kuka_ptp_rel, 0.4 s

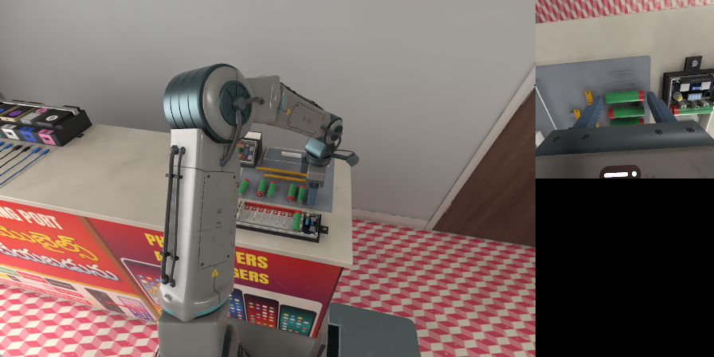R joints 77 33 -38 99 24 56 56, -71 -497 28, 1 0 -100, 0 100 0, 73. Torso joints 564. Base. Head -77 42. Camera -58 69 584, 16 -72 -68, -98 -22 0

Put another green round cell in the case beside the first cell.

PTP_REL {A1 -0.46, A2 -0.90, A3 -0.48, A4 -0.16, A5 -0.60, A6 0.94, A7 0.45}
GRIP(49.9)
